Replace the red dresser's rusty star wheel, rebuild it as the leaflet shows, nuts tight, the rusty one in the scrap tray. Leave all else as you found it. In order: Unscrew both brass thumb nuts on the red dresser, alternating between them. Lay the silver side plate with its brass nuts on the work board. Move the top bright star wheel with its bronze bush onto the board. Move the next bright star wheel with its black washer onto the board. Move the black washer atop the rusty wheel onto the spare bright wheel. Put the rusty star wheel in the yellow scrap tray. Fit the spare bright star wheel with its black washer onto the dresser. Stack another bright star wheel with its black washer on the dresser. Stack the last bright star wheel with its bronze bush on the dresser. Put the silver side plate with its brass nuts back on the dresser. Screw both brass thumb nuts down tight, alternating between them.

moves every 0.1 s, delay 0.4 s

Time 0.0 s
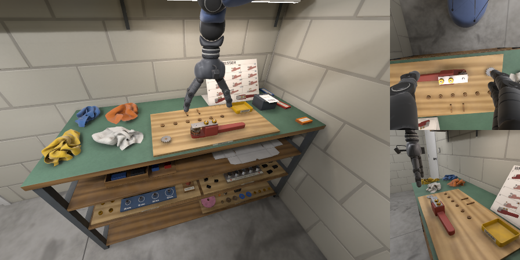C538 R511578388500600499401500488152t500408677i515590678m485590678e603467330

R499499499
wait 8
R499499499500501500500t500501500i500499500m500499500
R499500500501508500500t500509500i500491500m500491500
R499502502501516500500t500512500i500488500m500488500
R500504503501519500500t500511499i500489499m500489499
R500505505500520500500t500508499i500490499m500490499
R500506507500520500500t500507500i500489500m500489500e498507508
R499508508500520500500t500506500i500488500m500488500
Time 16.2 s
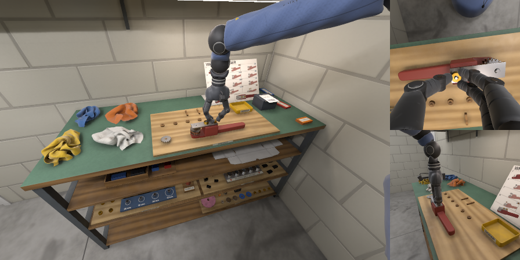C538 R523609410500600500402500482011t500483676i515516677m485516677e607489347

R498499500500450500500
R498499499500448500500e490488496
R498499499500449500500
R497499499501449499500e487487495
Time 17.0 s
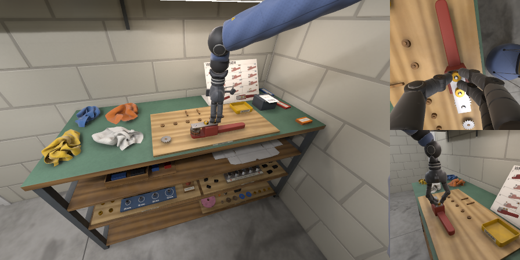C538 R522609411500600500510500400010t500483676i515516677m485515677e599478342

R498499498500448500500e487488494
R499499498500449500500
R499499498501450500500e492493497
R499499498500451500500i500498500e499499500
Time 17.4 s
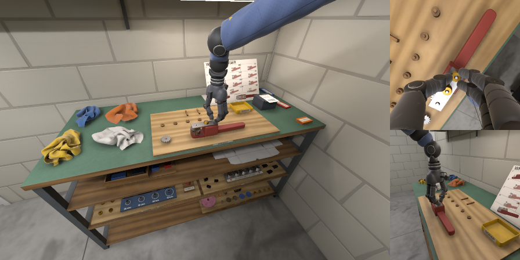C538 R522609410500600500575500434010t500483676i515517677m485515677e593471339

R500499498500451500500e502502502
R500499498500451500500e502503502
R500499498500451500500e502503502
R500499498500451499500t500503499e501503502
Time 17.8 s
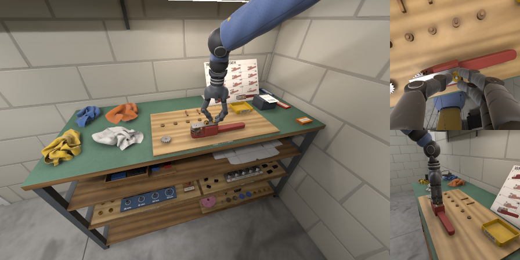C538 R522609410500600500599500512009t500484675i515516677m485515677e588466336

R500499498501458499500e502503503
R499497499501476500500t500499500i500501500m500501500e506505503
R499495499500498500500t500496501i500504500m500505501e515514508
R498494499500523500500t500493501i500506500m500507501e531534518
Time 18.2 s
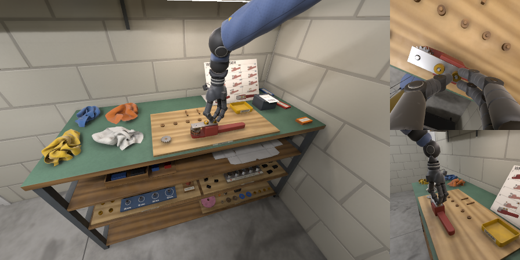C538 R522609410500600500566500575009t500484675i515516678m485515677e589466336

R499494500500542500500e532537520
R500494500500549500500e520525514
R498492500500550500500t500499500m500501500e510515509
R496493499500550500500e507514508
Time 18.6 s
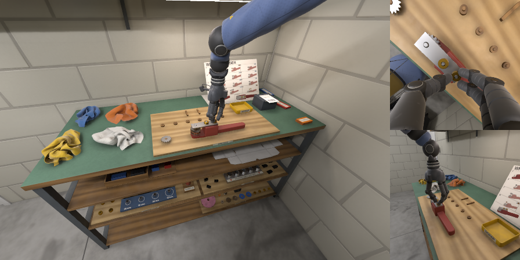C538 R522608410500600500555500584013t500482676i515517678m485517677e592468337

R497496499500551500500e506515508
R497499499500550500500e506515509
R496500499500550501500
R495499499500550501500e504515509
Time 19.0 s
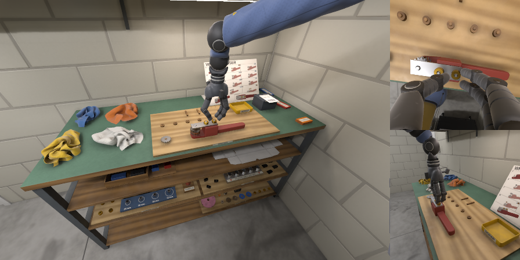C538 R521605410500600501596500527022t500477676i515521678m485522678e602479342

R495499498500550500500e502513508
R494498498500549500500e501513508
R494499498500549500500e502514509
R494499498500548500500e502513508
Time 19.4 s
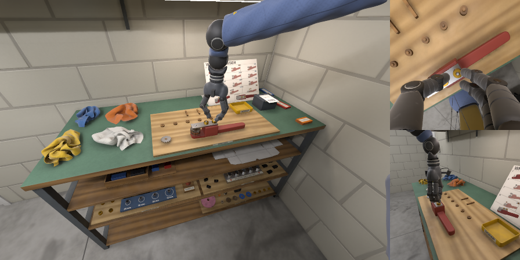C538 R520605410500600500589501455022t500477676i515522678m485521678e605485345

R494499497500548500500e501513508
R494499497500548500500e501513508
R493498497500548501500e501513507
R494499497500548500500e501512507
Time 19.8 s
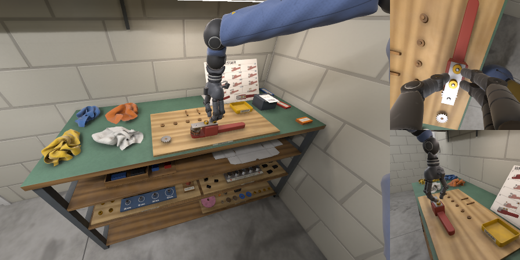C538 R518605409500600500537500407022t500477676i515522678m485521678e606489348

R494499496500548500500e501512507
R493498496500548500500e501512507
R494499496500548500500e501512506
R495499497500548501500e501512506
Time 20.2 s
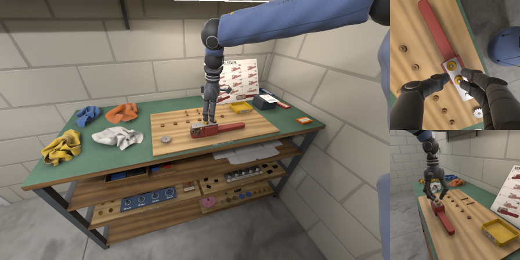C538 R516605409500600500459500409022t500477676i515522678m485521678e606495351

R496499497500547501500e502512506
R496499497500546500500e501511506
R497499497500545500500e500509505
R496499497500545500500e497496499
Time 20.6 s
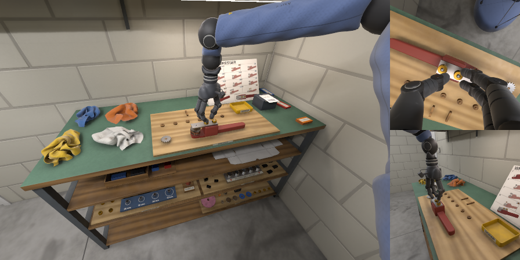C538 R514605407500600500409500459022t500477676i515522678m485521678e607499353

R497499497500544500500e497494498
R498498497500544500500
R499501498500545501500e504511504
R499504499500546501500
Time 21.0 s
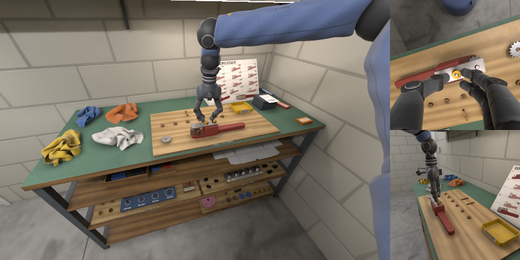C538 R512606407500600500403500525022t500477676i515522678m485521678e606500354

R498505498500547500500
R498506498500548500500e502514506
R498505498501547500500t500501500i500499500m500499500e502512505
R498504498500533500500t500505500i500496500m500495500e501506503
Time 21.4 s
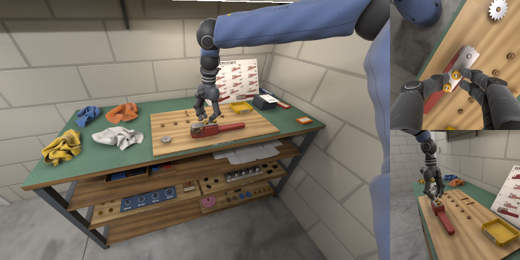C538 R512606406500600500440500580022t500477676i515522678m485521678e607502355

R498501499500515500500e498498500
Rt500505500i500496500m500500501
Rt500505500i500496500m500501500
Rt500499500i500496500
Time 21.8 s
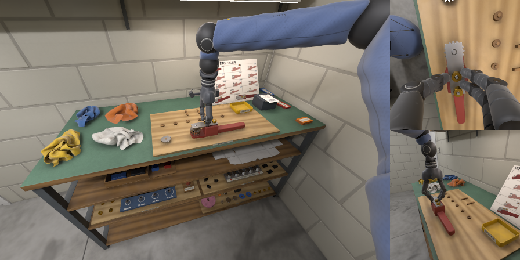C538 R512609406500600500499500600020t500478676i515521678m485520678e607507357

R500499499t500502499i500499500m500495499
Rt500505498i500497499m500493498
Rt500507497i500496498m500492498
Rt500507497
Rt500505499i500497499m500496499
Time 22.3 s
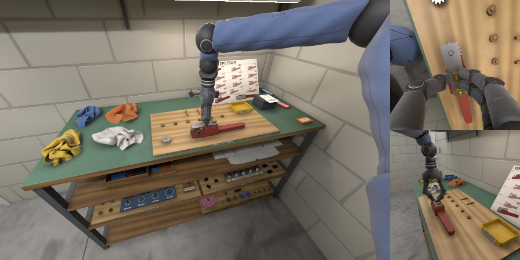C538 R511609406500600500502500600015t500482677i515517678m485520678e607505357

Rt500504499m500496499
hold
R499499499500499500500
R499499499500486500500e498491496
R500499499500468500500e497486494
R500499499500455500500
R500500500500451500500i500497499e499492497
R500499500500451500500
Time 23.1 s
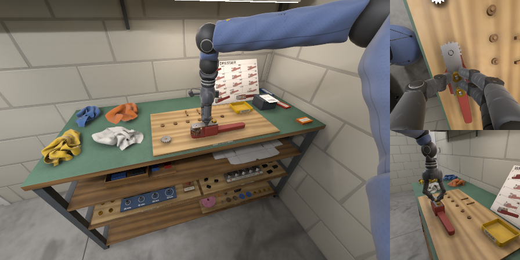C538 R512609406500600500501500600012t500483676i515517678m485518678e607505357

R500499500500451500500e497491496
R500499500500451499500
R499499500501451499500e495490496
R499499500501450500500
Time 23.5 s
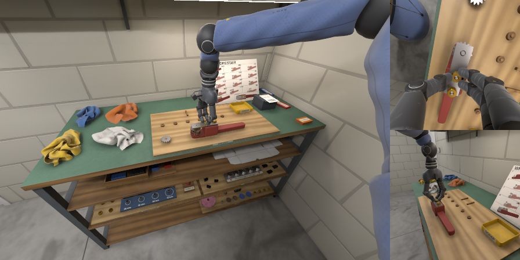C538 R512609406500600500439500579011t500483676i515516678m485517678e605498354

R499499500500451500500e496491497
R498499500500451500500
R498499500500451499500e493490497
R498499500500450499500
